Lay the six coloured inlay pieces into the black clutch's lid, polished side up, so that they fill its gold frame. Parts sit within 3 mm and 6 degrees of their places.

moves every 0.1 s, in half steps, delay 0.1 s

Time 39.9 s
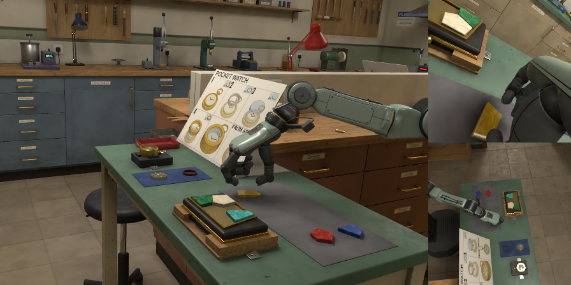C515 R527593507500600500402500481032t521521634i521593636m508552589r487548580e641545512

Rt497498503
R500502500t498499501
R500510500t500499501
R500516500t502499500
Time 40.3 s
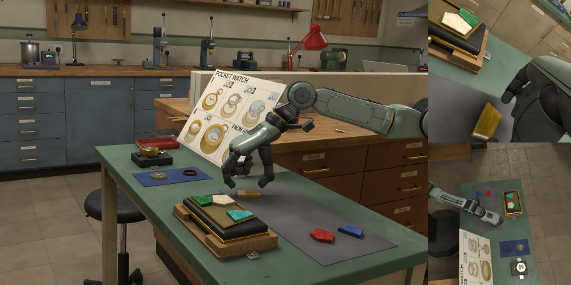C515 R527593507500600500402500481038t517517639i520596641m508552589r487548580e641545512

R500520500
R500520500t503503494i501497495
R500516500t503505492i502495492
R500508500t502505492i502496492
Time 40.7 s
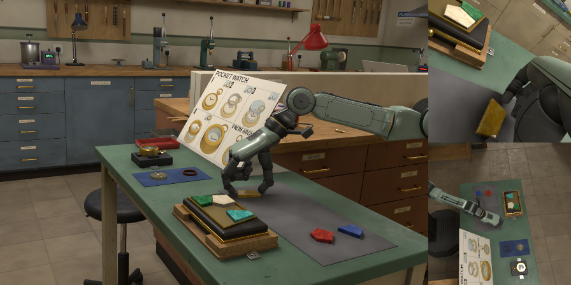C515 R527597507500600500402500481037t520518638i520595639m508552589r487548580e641545512

R500504500t501504495i501496495
Rt501504497i501496497
Ri501496499
Ri500496499
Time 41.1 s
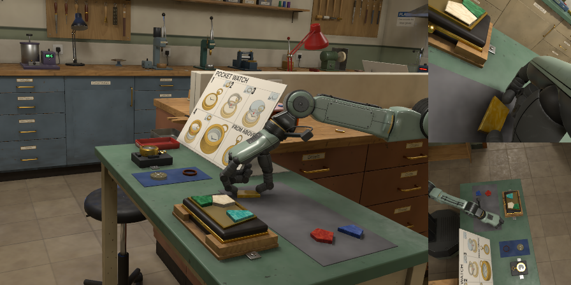C515 R527598507500600500402500481027t522524629i522588631m508552589r487548580e641545512

Rt499499502i500498499
Rt499502502i500496499m500500497r500500498
Rt499504501i501494498m500500496r500500496
hold
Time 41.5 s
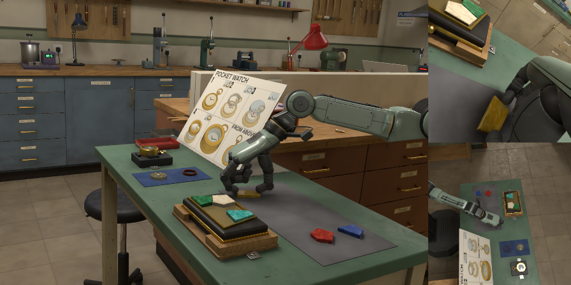C515 R527598507500600500402500481027t522523631i522587630m508552589r487548579e641545512

R500490500t501506497m500500496r500500496
R499468496502502500500m500500496r500500497
R495446482502510500500m500500496r500500497
R490432463500522500500m500500496r500501497
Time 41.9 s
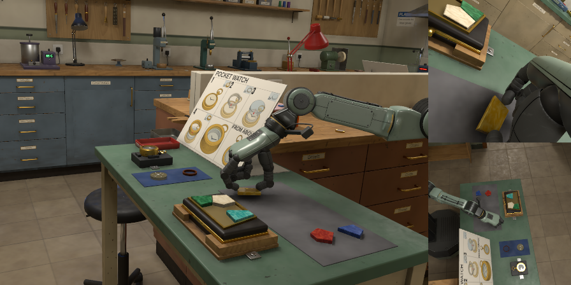C515 R527594507500600501401500483027t522524630i522587630m508552583r487548574e641545511

R486432446500532500500
R481446430500540500500m500500496r500501497
R478464422500544500500
R476474419500548500500m500501497r500501497
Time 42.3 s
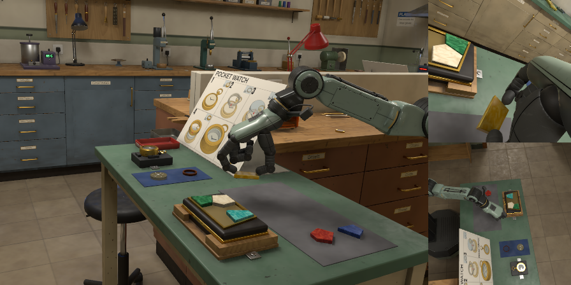C515 R524582496500600500400500505027t522524630i522587630m508552579r487549571e638544507

R477482414500550500500t500507497i501492498
R476490410500550500500
R476496410500552500500m500501499r500502499
R477502414500550498500
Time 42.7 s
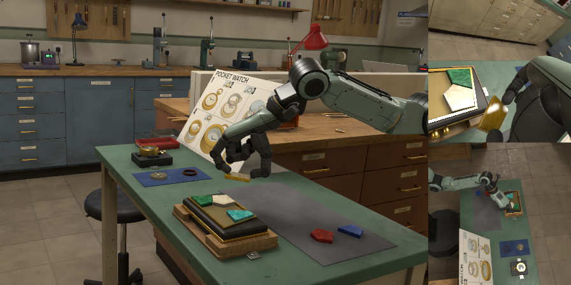C515 R519577478500600500409499541027t522524629i522587631m508553576r487550568e628539496

R478506420500546498500
R481508430500540500500
R485508444500534500500
R487510453500528500500
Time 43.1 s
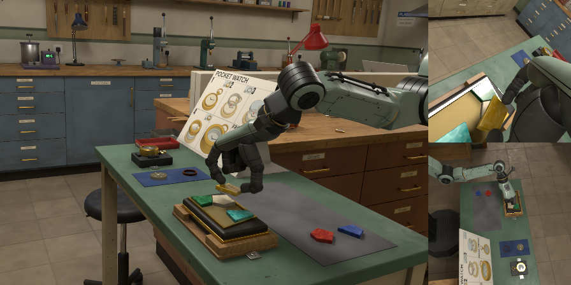C515 R514579460500600500429500570027t522525629i522587631m508554575r487552567e615528482

R487510455500526500500
R490512457500524500500
R491516465500520500500
R492518475500514500500
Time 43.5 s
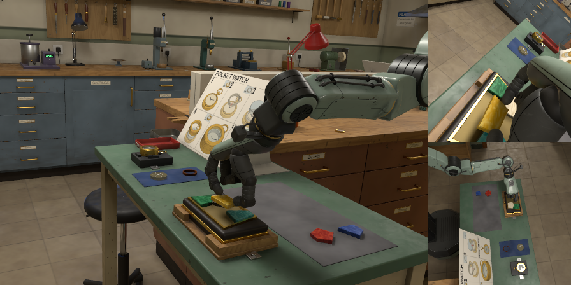C515 R512581450500600501445500584027t522525629i522587631m508554575r487552567e605516471

R498510486498508500500
hold
R500500500
hold
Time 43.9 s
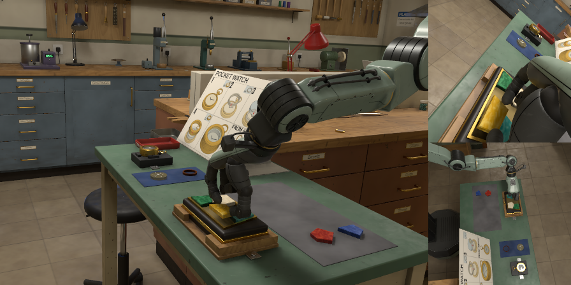C515 R511584446500600500451500587027t522525629i522587631m508554575r487552567e600509467

hold
R502506502
R505510503
R502512502
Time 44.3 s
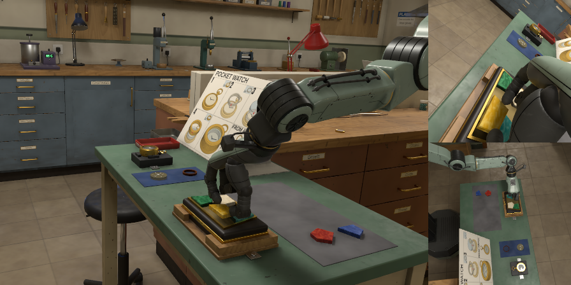C515 R511585446500600500451500587027t522525629i522587631m508554575r487552567e601509467

R500514500
R500512500
R500508500
R502504498
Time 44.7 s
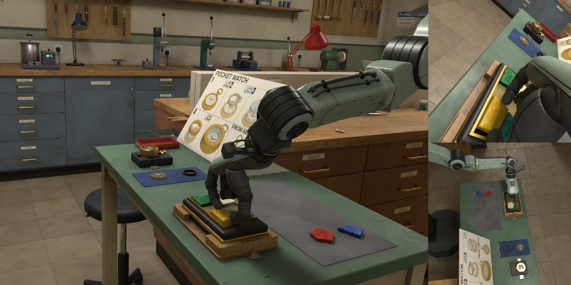C515 R511587447500600500451500587027t522525629i522587631m508554575r487552567e600508467

Rt500504499i501493499
Rt500501500i500498500
Rt500499500i500501500
hold
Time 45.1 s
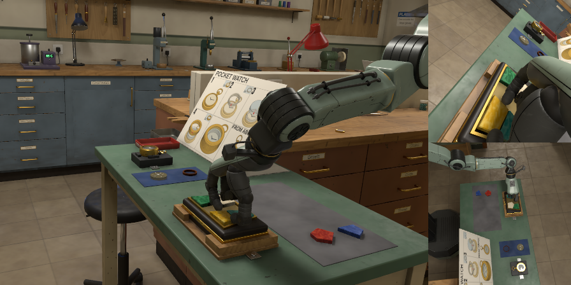C515 R511588446500600500451500587027t522525629i522587631m508554575r487552567e600508466

Rt500498500i500502500
Ri500502500
Rt499497503i499503502m500499504r500498503
Rt499498502m500498508r500497507
Rt500499501m500499510r500497508
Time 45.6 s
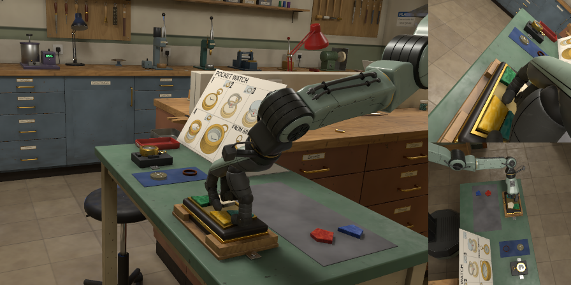C515 R511588446500600500451500587031t521522631i521591632m508553577r487551569e600508466

Rt499499500m500500507r500499507
Rm500500504
Rt500499501
hold
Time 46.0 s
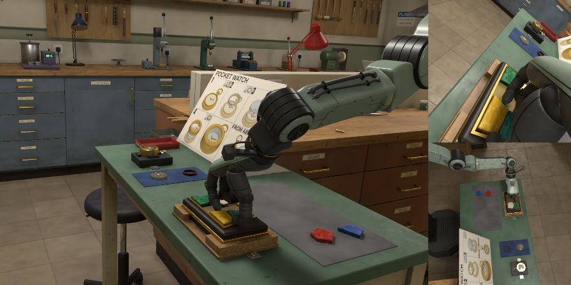C515 R511588446500600500451500587032t520521631i521592633m508552587r487549577e600508466

R500498500
R500490500
R502480500t501500500
R510480500500492502500m500500501r500500501
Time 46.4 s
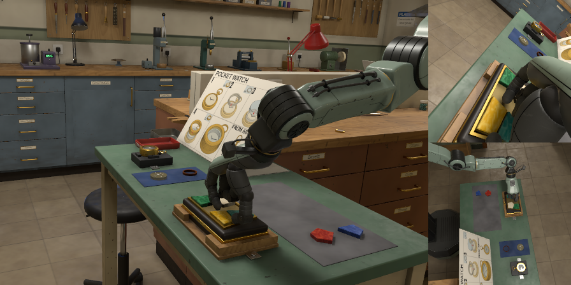C515 R511585446500600500451500587032t521521632i521592633m508552587r487549577e601509467

R523486503500484502500m500500502r500499502
R529488506500480500500t500501499m500500503r500499502
R533490507500478500500t501504497i501496497
R540496508502472500500t499502500i500498500m500501500
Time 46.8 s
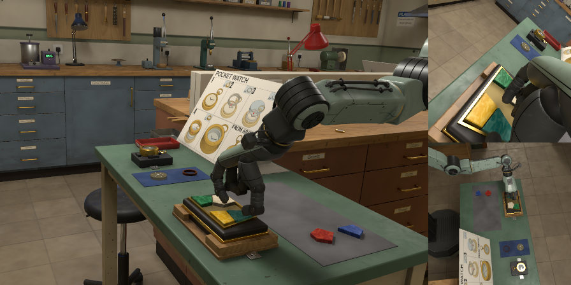C515 R516582447500600500441500581031t522522631i521591633m508552589r487548579e608519471

R544500510502468500500t500504500i501496499m500500497r500501497
R546500509500468500500t500501499i500499499m500500501r500500501
R552500508500464500500t500499500i500500499m500500501r500500501
R560502511500458498500t500500498i500500499
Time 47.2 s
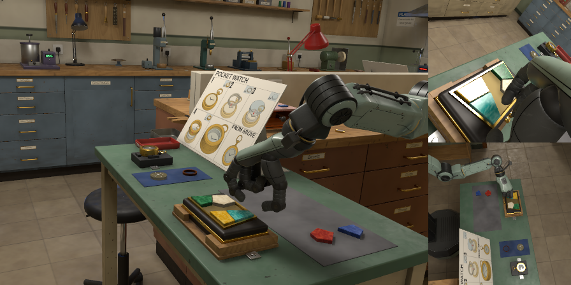C515 R526582449499600500424499565026t522525630i522588631m508552589r487548579e622531479

R567504512500452498500
R573506515500446500500
R584508518500440500500
R592510519498436500500
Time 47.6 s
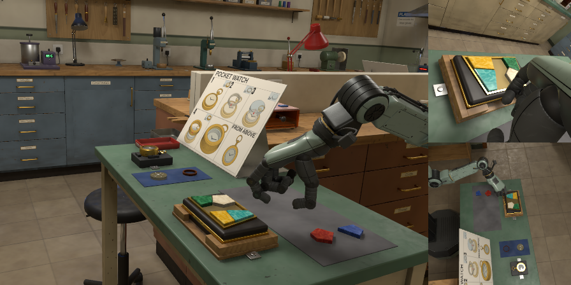C515 R543583453500600501403499526026t522525628i522588630m508553589r487548580e645544495

R594512518498434500500
R594516518500434498500
R591520517500434498500
R587526515498436498500
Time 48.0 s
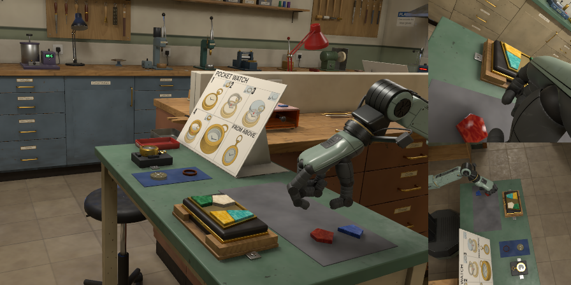C515 R564586457499600501403499476026t522525628i522588630m508553589r487548580e666548509

R585532516498438498500
R573536515500448500500
R548538509500464500500
R525532504498480498500
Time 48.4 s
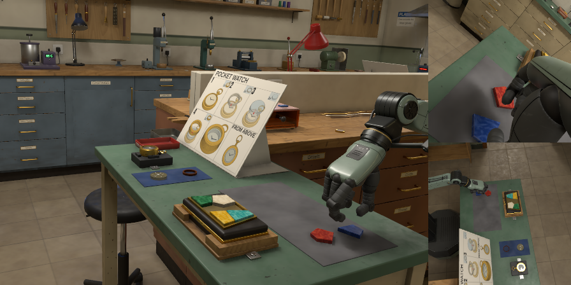C515 R579593460498600501419499442026t522525628i522588630m508553589r487548580e679548515

R509518503
R502506500
hold
hold
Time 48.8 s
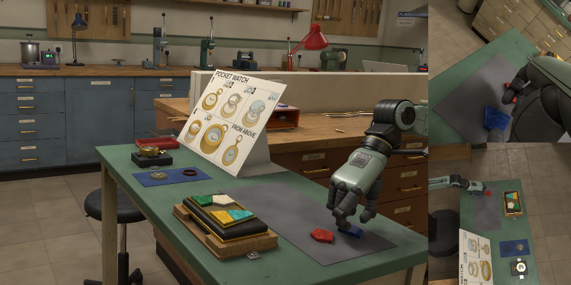C515 R580596460499600500421499439026t522525628i522588630m508553589r487548580e680547515

R500506500
R498514500
R500516500502500500500
R500514500
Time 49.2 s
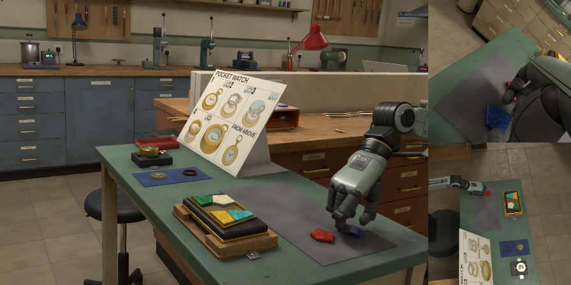C515 R580598460500600500421500439026t522525628i522588630m508553589r487548580e680547515

hold
hold
Rt500501500i500498500
Rt501505500i501495500
hold
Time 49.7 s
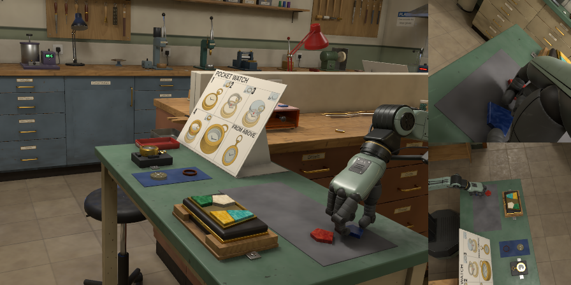C515 R580599460499600500421500439026t522525628i522587630m508553589r487548580e680547515

Ri501495500
Rt500502500i500495500
Rt500502500i500495500
Rt500498500i500499500
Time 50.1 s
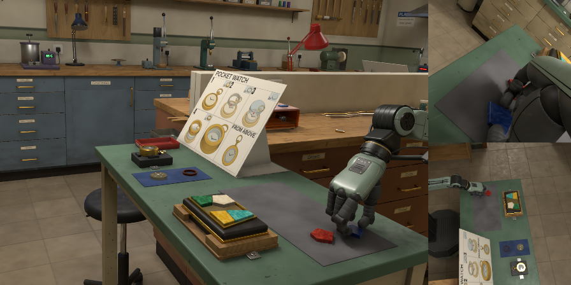C515 R580599460499600500421500439018t522530628i523581631m508553589r487548580e680547515

R500502500t500500499i500498499m500500499r500500499
Rt501503499i501496498m500500496r500500497
Rt500506499i501494498r500500496
Rm500500496
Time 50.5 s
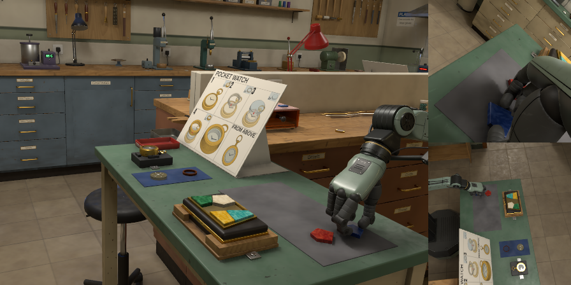C515 R580599460499600500421500439017t523530629i523580631m508553586r487548577e680547515

R500500500i501493497m500500496r500500497
Rm500500496r500500497
Rm500500496r500500497
Rm500500496r500501497
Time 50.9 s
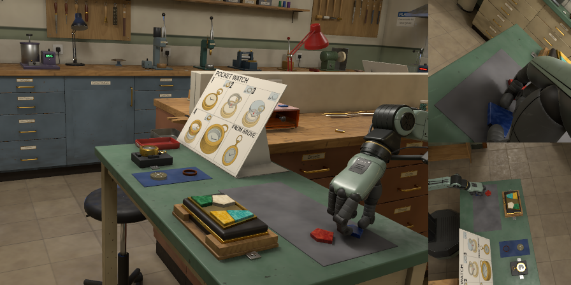C515 R580599460500600500421500439017t523530629i523580631m508553581r487548573e680547515

Rr500501497
Rm500500497r500501497
hold
Ri501493498m500501498r500501498
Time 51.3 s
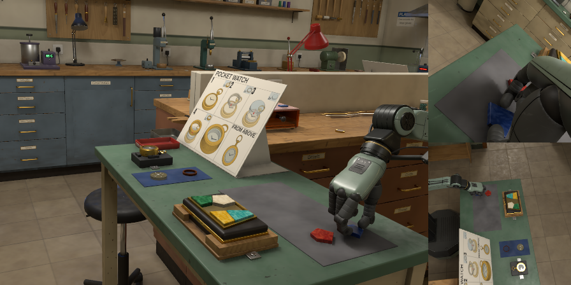C515 R580599460500600501421500439017t523530629i523580631m508553577r487550569e680547515

R500500500
R500490500
R498478502498498498500i501493497m500500499r499502499
R489478508498486498500
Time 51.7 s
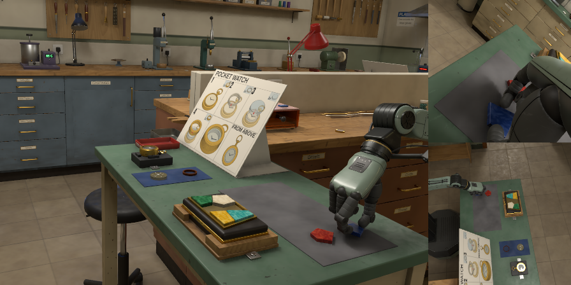C515 R580597460500600500421500439018t523530629i523580631m508554576r487550568e680547515

R478484513500474500500
R466488519500460500500
R459492524500452500500
R454494527500448500500
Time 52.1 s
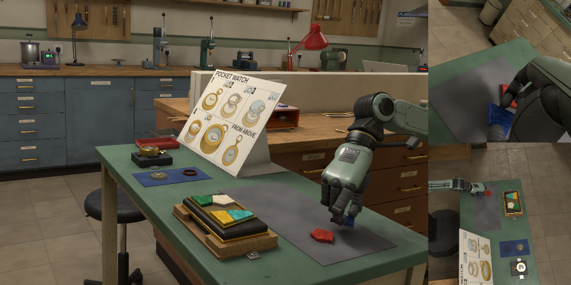C515 R574594464500600500441499419018t523530629i523580631m508554576r486552567e671548511

R452496529502442500500
R450496532502440500500
R450498532500440498500
R450500532500440498500
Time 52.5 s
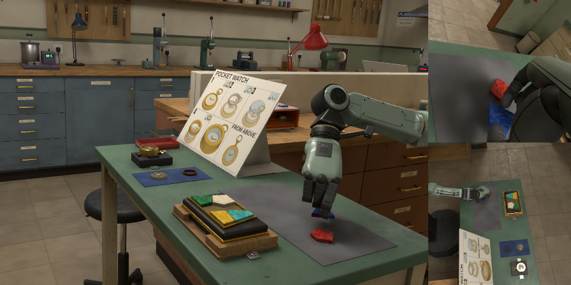C515 R564593470499600500476500403018t523530629i523580631m508554576r486552567e655547509

R450500532502440500500
R450502532502440500500
R452506529502440498500
R457508525502450500500
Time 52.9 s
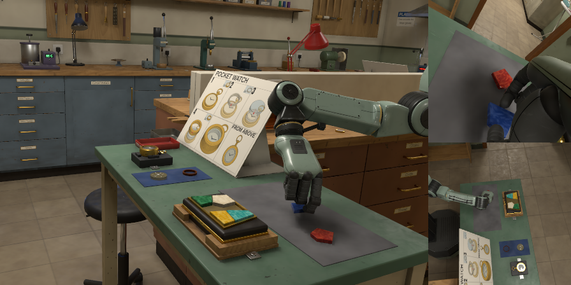C515 R553594477500600500522500403018t523530629i523580631m508554576r486552567e630541509

R468510519500464500500
R483514511500478500500
R495518505
R500518500502498502500t500503499i501497499
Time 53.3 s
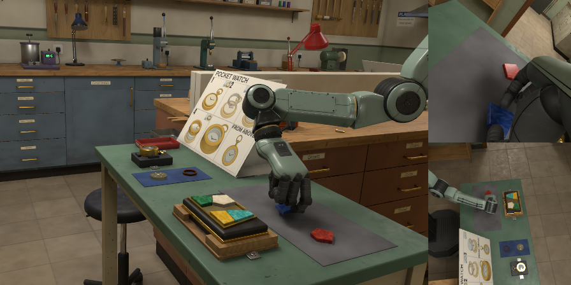C515 R548597480500600499545499411018t523530629i523580631m508554576r486552567e615533509

Rt501500500i500499500
Rt500499500i500501500
hold
Rt500498500i500502500
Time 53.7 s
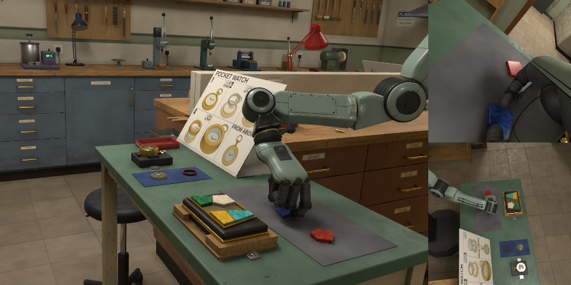C515 R548599480500600500546500411018t523530630i523580631m508554576r486552567e614533508

Rt499496500i499505500m500499506r500498505
Rt499498499m500498509r500499506
Ri500503499m500499510r500499506
Rm500500507r501499506
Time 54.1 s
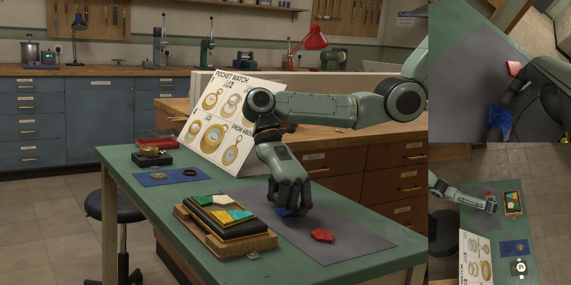C515 R548599480500600500546500411023t522527629i522585631m508552584r486551573e614533508

Rt500501500m500501505r501498505
Rr501498505
hold
hold
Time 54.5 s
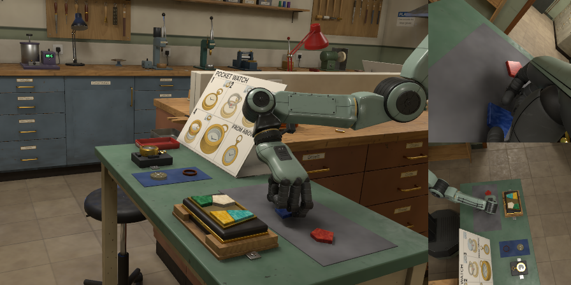C515 R548599480500600500546500411023t522527629i523585630m508553589r487548579e614533508

R500488500
R500478500500502500500
R500476500500518500500
R500482502500536498500t500498500i499502500
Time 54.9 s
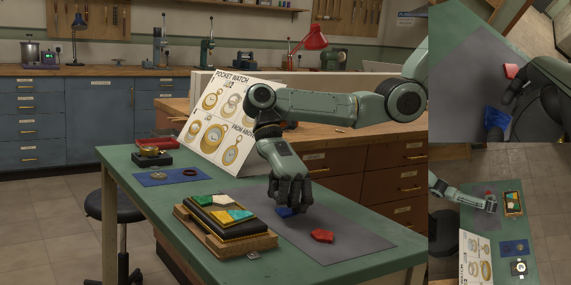C515 R548595480500600500540500409023t522527629i523585630m508553589r487548580e616534509

R502486502500554500500t500497500
R502490502500566500500
R502494502500572500500i500501500
R502496500498576500500
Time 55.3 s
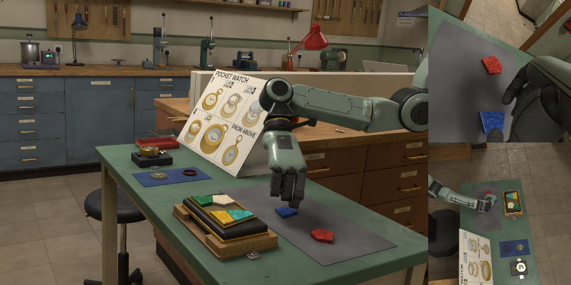C515 R548592480501600500494500400026t522525629i522587630m508553589r487548580e630541511

R502498500500576502500
R500498502500574502500
R502500500500572502500
R502500500500570502500
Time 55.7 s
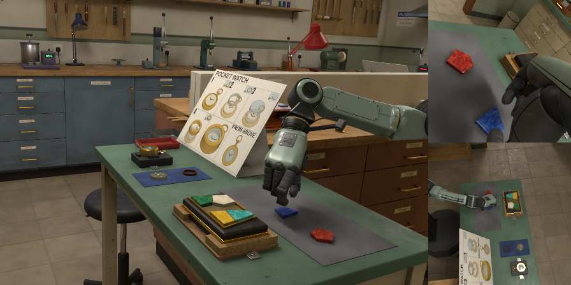C515 R548592481501600500441500419027t522525629i522588630m508553589r487548580e646546510

R500500502500568502500
R500500502500564502500
R502502500500562502500
R502502500502560500500
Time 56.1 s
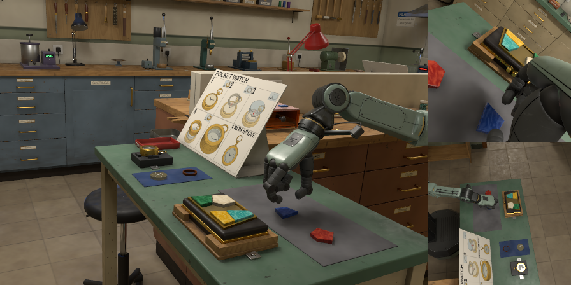C515 R548592481500600499410500457027t522525629i522588630m508553589r487548580e658548509

R500502500502558500500
R500504500502556502500
R500504500502556502500
R500502500502556500500
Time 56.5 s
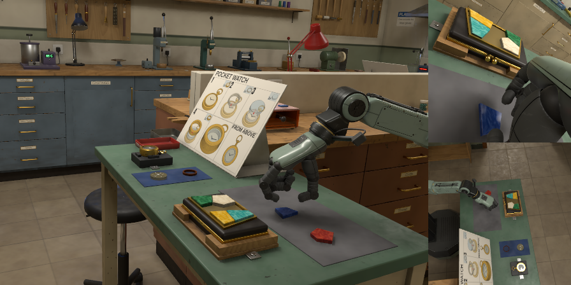C515 R548592481500600500400500494027t522525629i522588630m508553589r487548580e660548508

R500502500500558500500
R500502500500560500500
R502504500502564500500
R500504500502568500500
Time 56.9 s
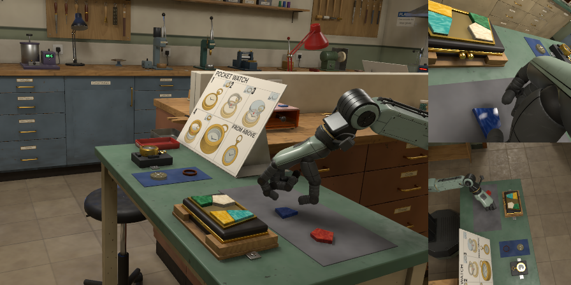C515 R548593481499600499411500545027t522525629i522588630m508553589r487548580e656547505

R500506500502572498500
R500508500502574498500
R500510500502562498500
R500510500500544498500
